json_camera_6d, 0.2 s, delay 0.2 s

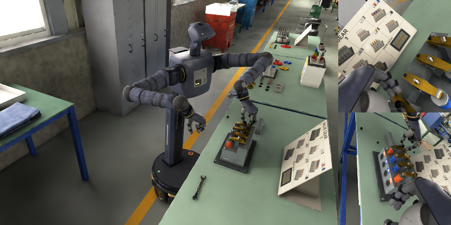R 134 95 1252, -3 85 53, 90 -20 38, 24, tips 15 27 124, 23 66 126, 7 66 126, -10 40 66, -21 39 59. L 465 58 1445, -2 85 53, -61 -43 66, 25, tips 15 -26 124, 24 -66 125, 7 -67 125, -10 -40 66, -21 -39 60. Base. Camera 1823, 3 -85 -53
{"right": {"position": [0.134, 0.095, 1.252], "rotation": [-0.425, -0.487, 0.763, 0.905, -0.202, 0.375], "gripper": 0.024, "thumb": [0.015, 0.027, 0.124], "index": [0.023, 0.066, 0.126], "middle": [0.007, 0.066, 0.126], "ring": [-0.010, 0.040, 0.066], "little": [-0.021, 0.039, 0.059]}, "left": {"position": [0.465, 0.058, 1.445], "rotation": [-0.789, 0.311, -0.530, -0.614, -0.430, 0.662], "gripper": 0.025, "thumb": [0.015, -0.026, 0.124], "index": [0.024, -0.066, 0.125], "middle": [0.007, -0.067, 0.125], "ring": [-0.010, -0.040, 0.066], "little": [-0.021, -0.039, 0.060]}, "base": [0.000, 0.000, 0.000]}

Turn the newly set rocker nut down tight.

{"right": {"position": [0.134, 0.096, 1.252], "rotation": [-0.425, -0.488, 0.763, 0.905, -0.202, 0.375], "gripper": 0.023, "thumb": [0.015, 0.028, 0.124], "index": [0.023, 0.066, 0.126], "middle": [0.007, 0.066, 0.125], "ring": [-0.010, 0.040, 0.066], "little": [-0.021, 0.039, 0.059]}, "left": {"position": [0.479, 0.061, 1.441], "rotation": [-0.788, 0.311, -0.531, -0.615, -0.429, 0.662], "gripper": 0.015, "thumb": [0.015, -0.028, 0.124], "index": [0.024, -0.066, 0.125], "middle": [0.007, -0.067, 0.125], "ring": [-0.010, -0.040, 0.065], "little": [-0.021, -0.039, 0.060]}, "base": [0.000, 0.000, 0.000]}
